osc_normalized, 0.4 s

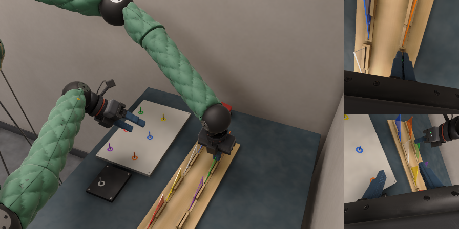R 598 -229 171, 78 -6 -63, 50 -54 67, 70. L 863 -290 49, 14 18 -97, 80 -60 0, 1. Camera 591 -1094 931, 11 76 -64, 99 -15 -1

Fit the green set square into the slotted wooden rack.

[0.007, -0.003, -0.005, 0.000, 0.000, 0.000, -0.28, 0.006, -0.002, -0.008, 0.000, 0.001, 0.013, 0.48]
